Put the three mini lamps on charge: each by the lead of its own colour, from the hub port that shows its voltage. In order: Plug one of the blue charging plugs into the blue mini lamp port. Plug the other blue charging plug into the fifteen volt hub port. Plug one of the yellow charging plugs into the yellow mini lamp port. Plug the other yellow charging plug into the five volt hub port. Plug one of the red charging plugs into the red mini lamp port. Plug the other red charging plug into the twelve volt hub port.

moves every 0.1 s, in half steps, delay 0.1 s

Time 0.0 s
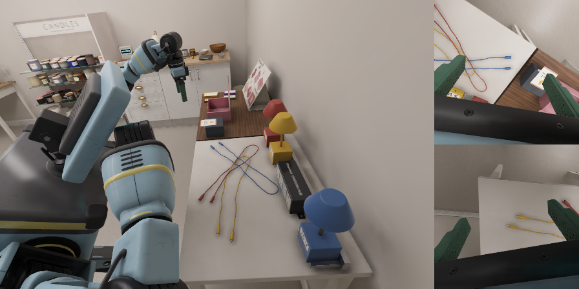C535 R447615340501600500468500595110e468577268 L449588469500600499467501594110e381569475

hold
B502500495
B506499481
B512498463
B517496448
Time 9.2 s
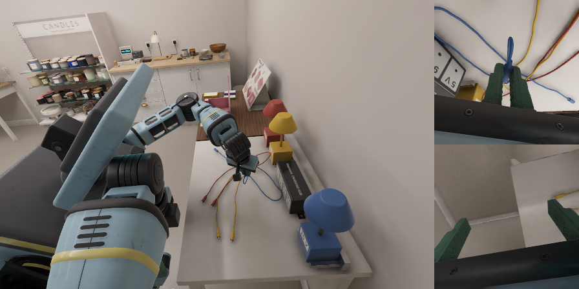C535 R457615312501600500499500600110e454577238 L515654402519593531416499554011e462594446

L535500397498536499500
L535502397499536497500
L535504399501538498500
L535504399500538500500
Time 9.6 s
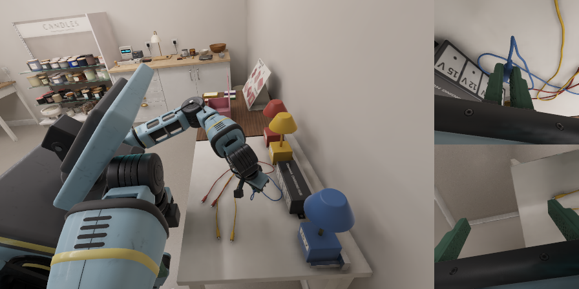C535 R457615312501600500499500600110e454577238 L522654380527593525433500574011e469594430

L535502397500536500500
L535504397498536499500
L536506400499536497500
L535506408499534497500
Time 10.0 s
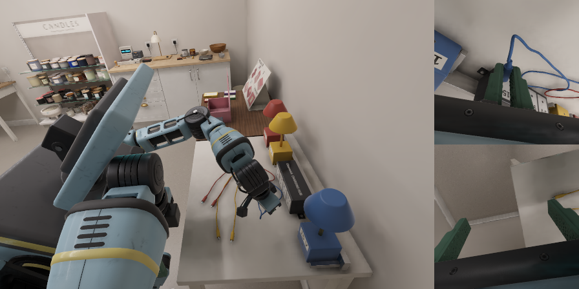C535 R457615312501600500499500600110e454577238 L530655358533593517456500590011e472597412

L530504419500530500500
L523502438500524500500
L518502458499516497500
L509502480499508497500
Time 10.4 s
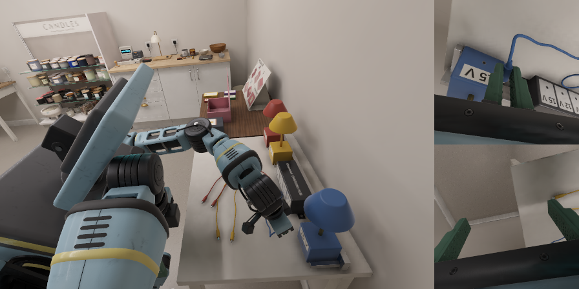C535 R457615312501600500499500600110e454577238 L536656342536593510475499597011e473600400

hold
hold
hold
hold
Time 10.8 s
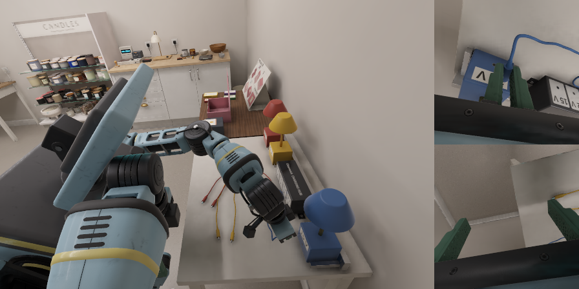C535 R457615312501600500499500600110e454577238 L536656341537593509477500597011e473600399

L503510499500506500500
L504524497500512500500
L507538494500520500500
L510546494500524500500
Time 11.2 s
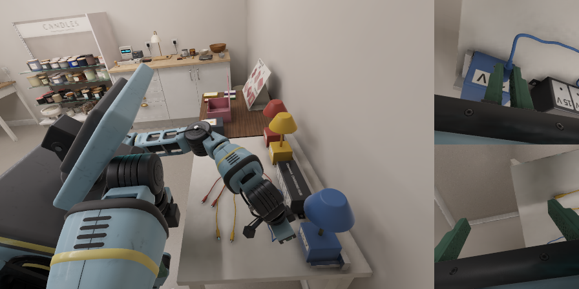C535 R457615312501600500499500600110e454577238 L537659340537593507483500599011e473603400

L514546493500522500500
L518538495500518500500
L518524495500512500500
L517512497
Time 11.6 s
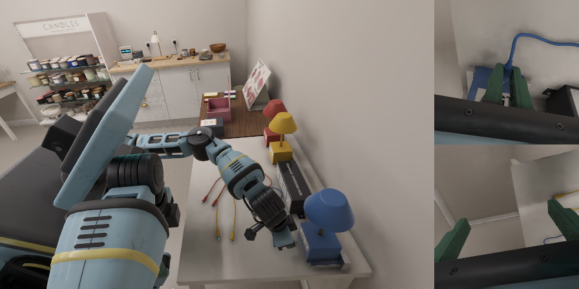C535 R457615312501600500499500600110e454577238 L540668339538593501498500600011e474608399

hold
L503500499
hold
hold
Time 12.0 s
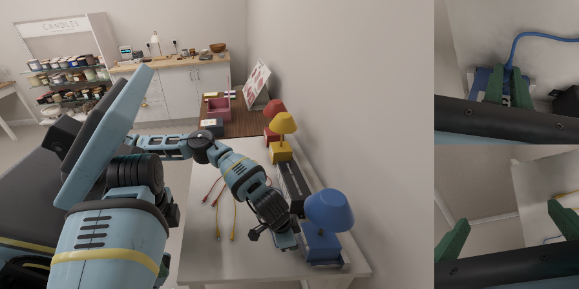C535 R457615312501600500499500600110e454577238 L542669339538593501499500600011e473609398

L502500501
L506500501
L509500500
L509500500
L509500500
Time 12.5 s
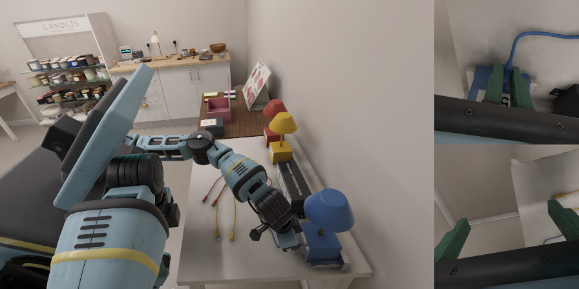C535 R457615312501600500499500600110e454577238 L543669339538593501499500600011e473609397

L511500501
L513500500
L515500501
L516502499
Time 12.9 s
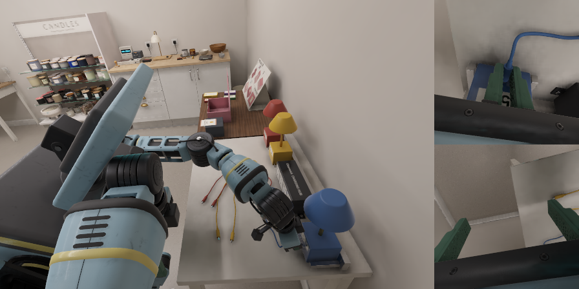C535 R456614312501600500499500600110e454577238 L544669339537593501499499600011e473610395

L520502500
L520502500
L516502499
L516502499
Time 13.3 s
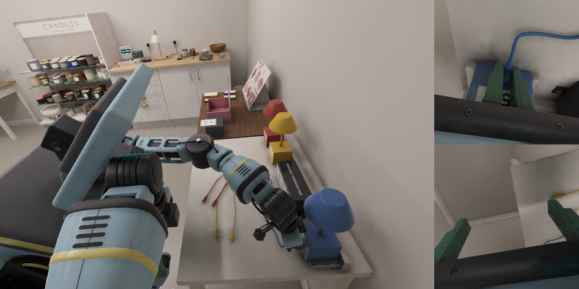C535 R456614312501600500499500600110e454577238 L546669339536593501499499600011e473610393

hold
hold
L509502500
L504502500
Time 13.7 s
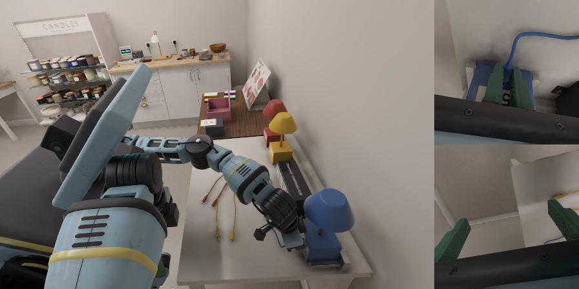C535 R456614312501600500499500600110e454577238 L546669339536593501499499600011e473610393

L500502500
L496502500
L496502498498500499500
hold
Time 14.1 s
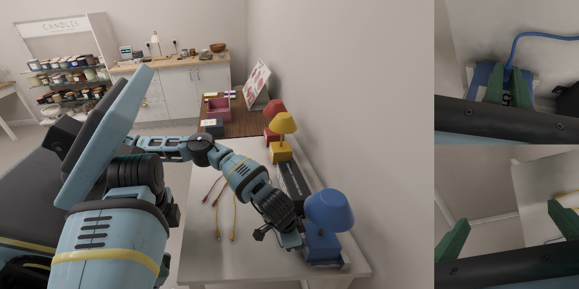C535 R457615312501600500499500600110e454577237 L546669339538592501499500600011e473610396

hold
L496500498499500502515
hold
L497500501
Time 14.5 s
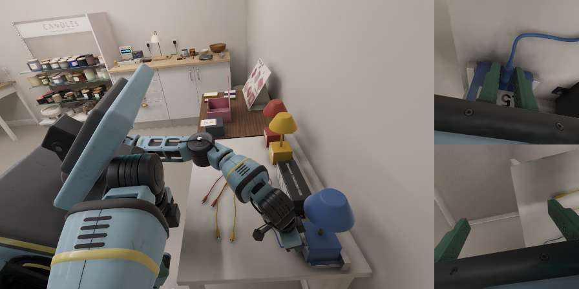C535 R457615312501600500499500600110e454577237 L545669339538593500499501600026e473610396

hold
hold
hold
L488484507
L471466519502494501500
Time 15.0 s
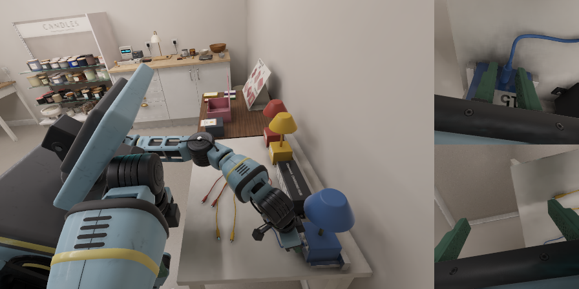C535 R457615312501600500499500600110e454577238 L545669339537593500499501600026e473609397

L456456546502480501500
L448458568500468500500
Re500500500 L446464585500462500500e491454584
L447472594500460500500
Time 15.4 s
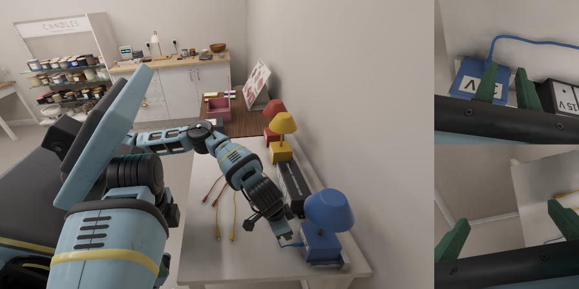C535 R457615312501600500499500600110e454577237 L535660350537593506483500598026e473600413

L449478598501460503500
L451484599501460503500
L453488599501460503500
L455490600499460502500
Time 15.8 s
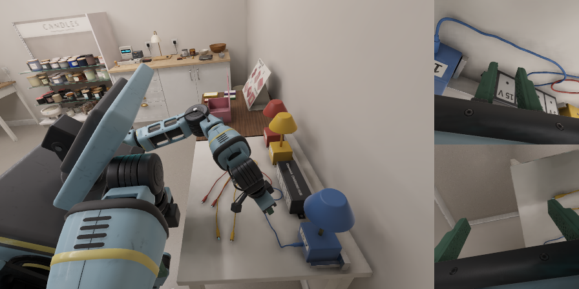C535 R457615312501600500499500600110e454577237 L524656370534593517455500589026e469595430

L454492602499460502500
L456494601501460503500e467488569
L458496602502458501500
L456498601500460500500
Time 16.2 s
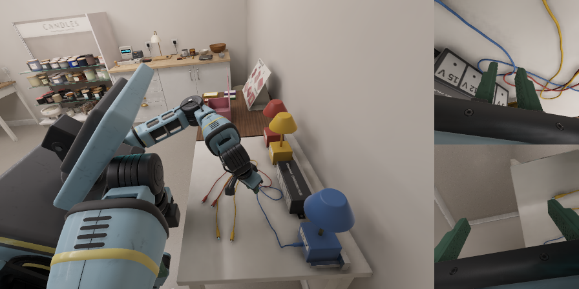C535 R457614312501600500499500600110e454577237 L514654394526593526428500570026e462593446

L456500601499460502500
L458500602499460502500
L460502603501460503500
L459502600502462501500e448504557
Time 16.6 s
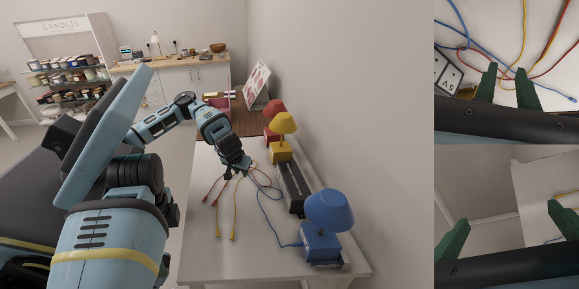C535 R457615312501600500499500600110e454577237 L505654414518593531413501549026e451595461

L459504600500462500500e441504558
L461504601500460500500
L461508601500460500500
L461510601500460500500
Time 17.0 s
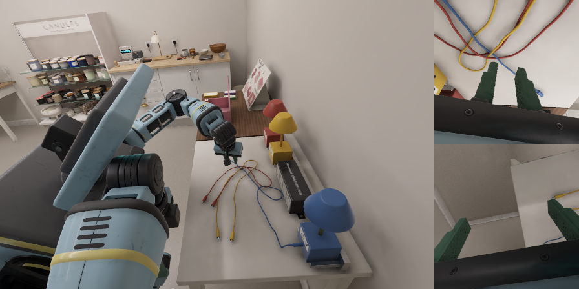C535 R457615312501600500499500600110e454577237 L497655435508593535402500522026e438597473

L462512599499462502500
L461514601499462502500
L461516601500460500500e440520533
L463518597500460500500e442516528
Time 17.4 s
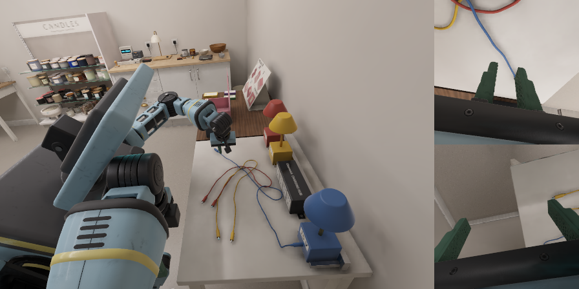C535 R457615312501600500499500600110e454577237 L488658457497594535400500493026e425602482

L465522588500464500500
L468526578502468501500
L477522558502478501500
L485518537500484500500
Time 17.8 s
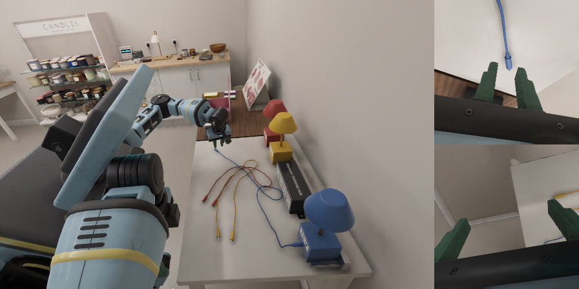C535 R457615312501600500499500600110e454577237 L481663475488594533405500468026e416606486

L493510519
hold
L500500500
hold
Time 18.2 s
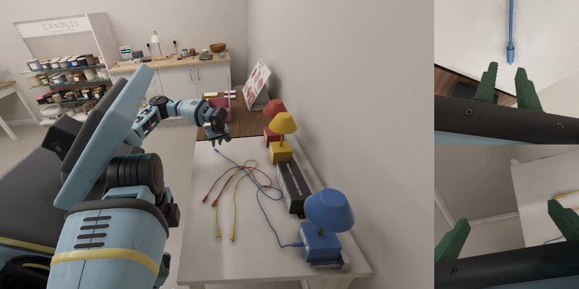C535 R457615312501600500499500600110e454577238 L480665479487594532407500463026e415607487

L500502500500498500500
L500508500500494500500
L498514499500486500500
L496522500500478500500
L496528500500474500500
